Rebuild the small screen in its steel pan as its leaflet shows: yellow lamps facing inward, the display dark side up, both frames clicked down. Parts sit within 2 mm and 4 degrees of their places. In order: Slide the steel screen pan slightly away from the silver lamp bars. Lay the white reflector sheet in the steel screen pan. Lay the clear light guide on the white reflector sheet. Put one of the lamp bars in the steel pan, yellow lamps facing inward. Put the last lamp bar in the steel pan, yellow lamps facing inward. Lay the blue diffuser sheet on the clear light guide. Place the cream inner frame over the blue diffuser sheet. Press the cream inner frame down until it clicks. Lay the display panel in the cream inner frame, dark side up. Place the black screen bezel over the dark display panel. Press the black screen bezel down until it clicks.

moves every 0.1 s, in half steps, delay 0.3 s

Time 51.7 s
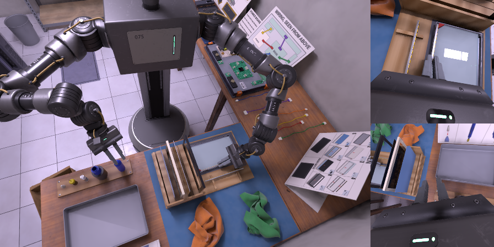C562 R446685305542576451424500435021e358639337 L557738319437575478468501595005e607648387

hold
hold
L500500500
hold
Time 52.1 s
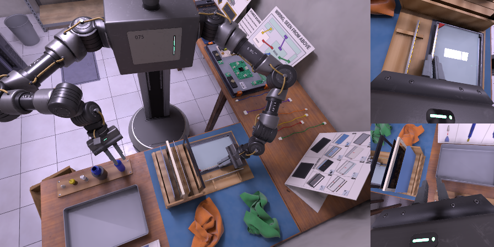C562 R446685305542576451424500435021e358639337 L557738319438575478468500595005e607648388

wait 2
L500500500500500500514
L501502498500500500512
L503506499501500498500
L504508500
hold
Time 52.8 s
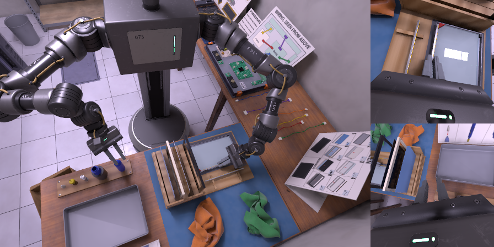C562 R446685305542576451424500435021e358639337 L557738319438575478468501595005e607648388

hold
hold
hold
L503500499
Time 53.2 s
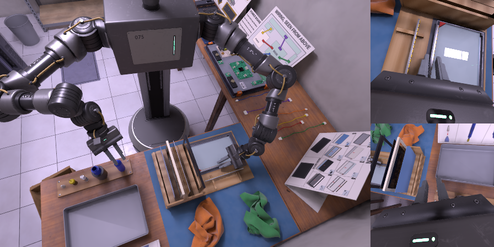C562 R446685305542576451424500435021e358639337 L557739319438576479468500595017e607648387

L502494501
L500482500
L501468498501500494500
L503458495504500489500
L504460489508500482500
L505468482510500474500
